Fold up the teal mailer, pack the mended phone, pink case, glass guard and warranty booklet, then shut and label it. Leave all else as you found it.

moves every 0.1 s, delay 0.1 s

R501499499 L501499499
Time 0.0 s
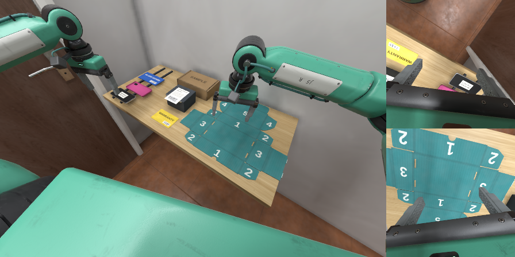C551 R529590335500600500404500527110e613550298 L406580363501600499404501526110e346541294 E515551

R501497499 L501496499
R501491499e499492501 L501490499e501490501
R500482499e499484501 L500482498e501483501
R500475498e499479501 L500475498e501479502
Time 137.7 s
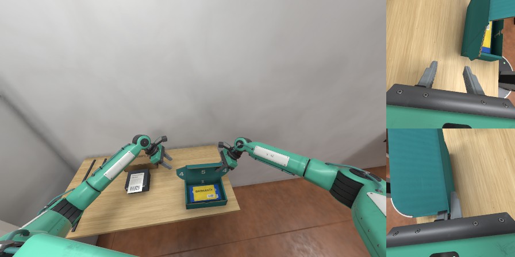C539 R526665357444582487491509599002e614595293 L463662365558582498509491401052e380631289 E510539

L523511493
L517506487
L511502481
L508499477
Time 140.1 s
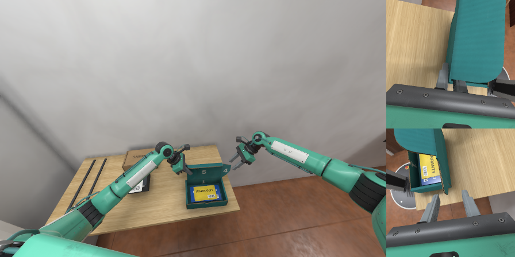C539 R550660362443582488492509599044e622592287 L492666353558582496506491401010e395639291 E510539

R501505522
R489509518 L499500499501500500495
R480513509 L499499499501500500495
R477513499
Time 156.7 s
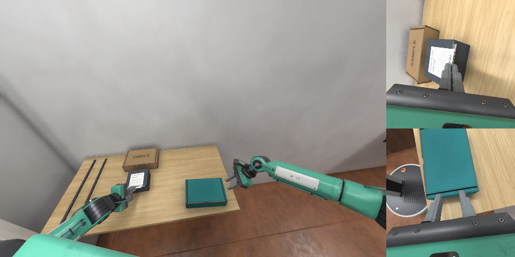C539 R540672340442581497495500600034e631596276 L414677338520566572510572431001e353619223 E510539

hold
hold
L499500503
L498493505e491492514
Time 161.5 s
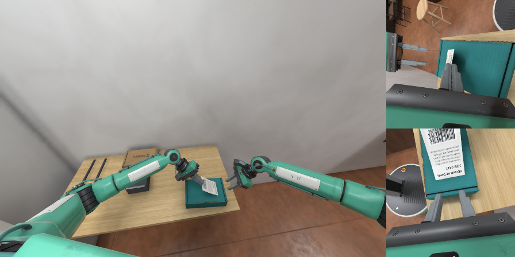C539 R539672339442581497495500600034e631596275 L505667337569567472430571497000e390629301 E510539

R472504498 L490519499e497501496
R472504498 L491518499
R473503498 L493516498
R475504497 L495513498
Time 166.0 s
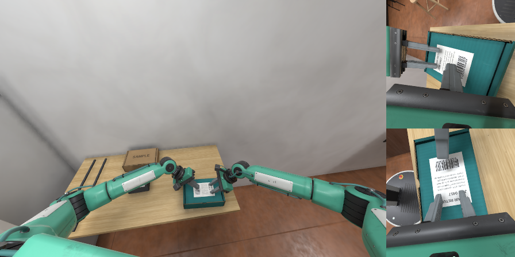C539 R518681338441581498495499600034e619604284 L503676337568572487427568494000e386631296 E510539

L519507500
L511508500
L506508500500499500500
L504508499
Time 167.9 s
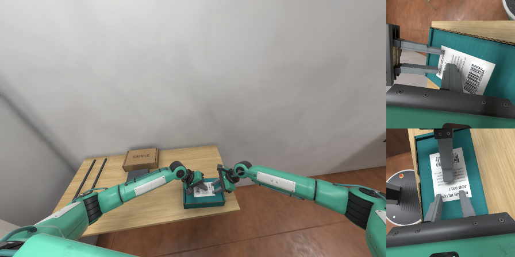C539 R522681339441580497495500600034e621604283 L513682338568573493426567492000e395635297 E510539

R511503499 L494503499
L487502498500500501500
R503503499 L479503498
L474503498e481491496
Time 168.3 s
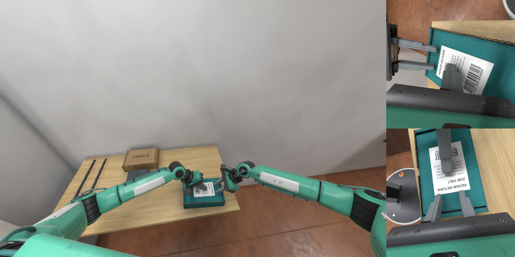C539 R524681339441580498495499600034e622603281 L511682338568573493427568493000e392635296 E510539

L472503498
L473503498
L474503498
L474503498
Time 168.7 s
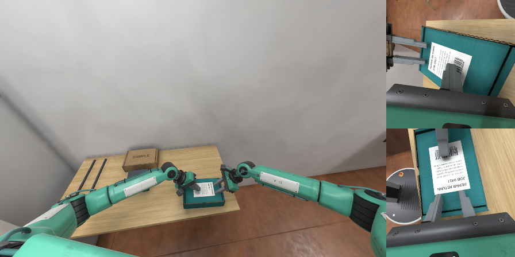C539 R525681339441581498495499600034e622604281 L501682337568573493427568493000e385632294 E510539

L474503498
R501502499 L474502498
R502498499 L479495499
R503493499 L486487499
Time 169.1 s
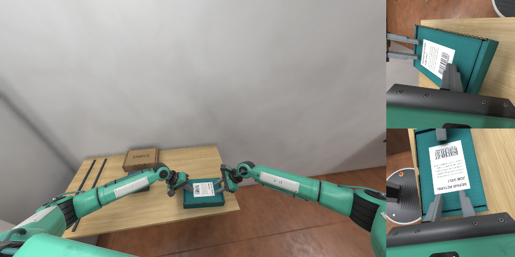C539 R525681339441581498495499600034e622604281 L492682337568573493427568493000e377629290 E510539

R503489499 L494487499
R503488499
R502492499
hold
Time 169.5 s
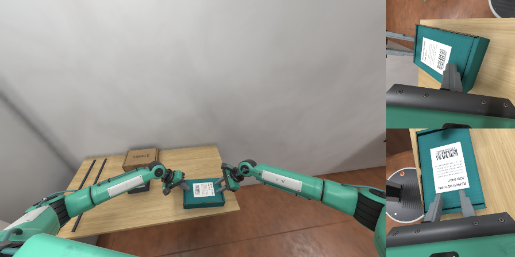C539 R526678338442581497495500600034e624601280 L488679336567574493426567492000e374626290 E510539

hold
hold
R509485499 L489486493
R519471500500500500509e515482494 L478472487500500500520
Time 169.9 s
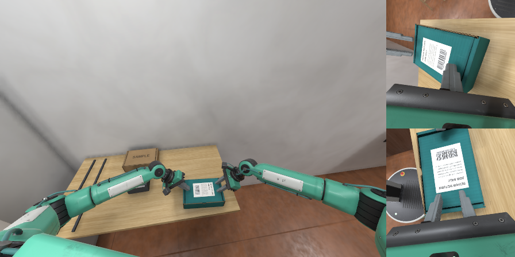C539 R527677338442581497495500600034e624601280 L487678336567574493426567492000e374626290 E510539

R524465500e518479492 L472466485
R523467499500500500525e516482491 L473467485500500500540
R523467500e515483490 L473467486500500500540
R521469501e513484491 L476469487500500500520
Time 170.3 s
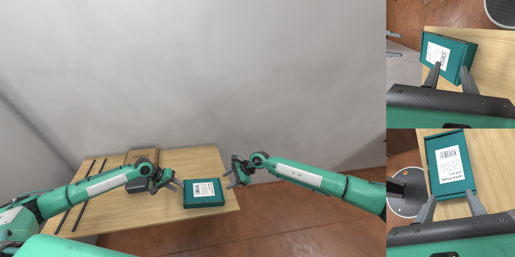C539 R537662339442581497496500600060e631593277 L476664331567574493426566492050e362617286 E510539

R513481501 L485481491
R505494499
hold
hold
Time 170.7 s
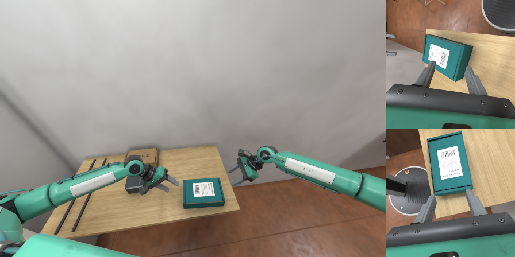C539 R542655339442581497495500600060e635588274 L470657328567574493426566492060e355609283 E510539

hold
hold
L499499499
R500499499 L499499499
hold
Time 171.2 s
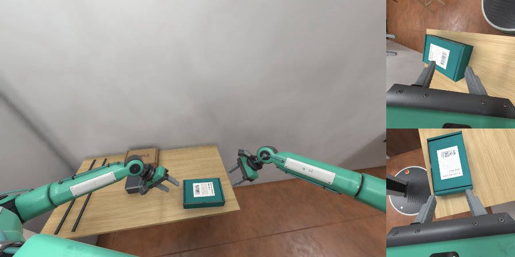C539 R541655339442581497495500600060e635588273 L470657328567574493426566492060e355609283 E510539

hold
hold
hold
hold
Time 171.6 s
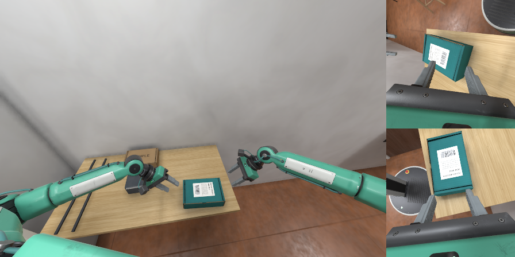C539 R541655339442581497495500600060e635588273 L470657328567574493426566492060e355609283 E510539

hold
hold
hold
hold
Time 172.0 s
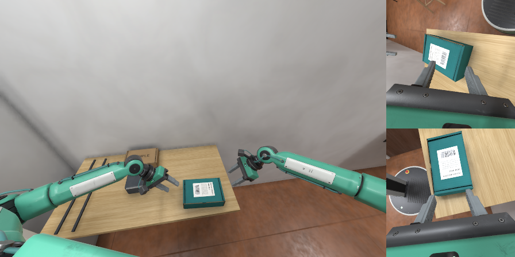C539 R541655339442581497495500600060e635588273 L470657328567574493426566492060e355609283 E510539

done
